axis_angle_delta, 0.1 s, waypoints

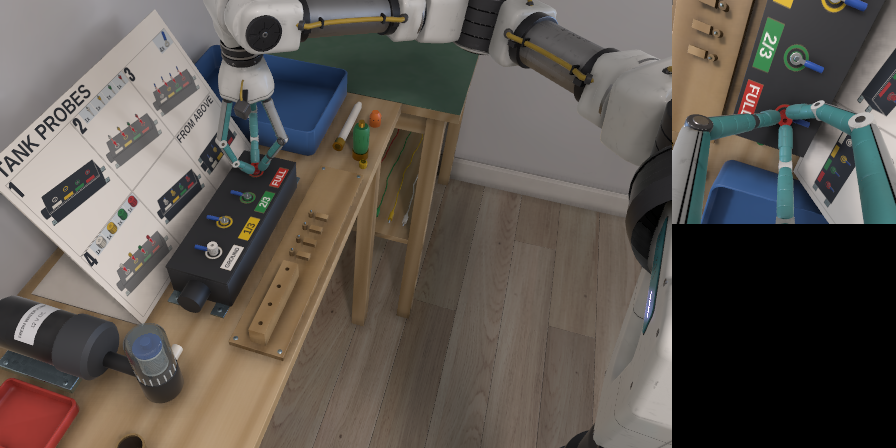R 653 -220 79, 0 0 -100, 100 -1 0, 9, tips 0 -11 199, 13 1 199, -6 6 198. Base. Camera 204 397 741, 29 -61 -73, -90 -44 1

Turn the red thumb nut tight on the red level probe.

position: 0.1 0.2 0.0; rotation: 0.00 0.00 -1.00 16.0; gripper: 0.6; thumb: 0.0 1.6 -0.6; index: -2.7 -0.1 -1.0; middle: 1.1 -1.5 -0.7
base: 0.0 0.1 0.0
